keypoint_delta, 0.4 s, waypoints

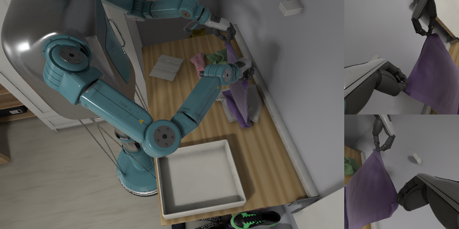R 209 710 605, 35 93 11, 63 -32 70, 0, tips 15 47 121, 20 54 124, 3 57 125. L 167 710 828, 38 93 2, -87 35 35, 0, tips 16 -46 122, 24 -51 124, 4 -54 125. Base. Camera 1915, -9 84 54, 99 11 0

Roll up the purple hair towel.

R467527494499501499499501499t503515493i500488495m501492496 L468526493497500501497501500t502483492i496512494m501508496 B500500500
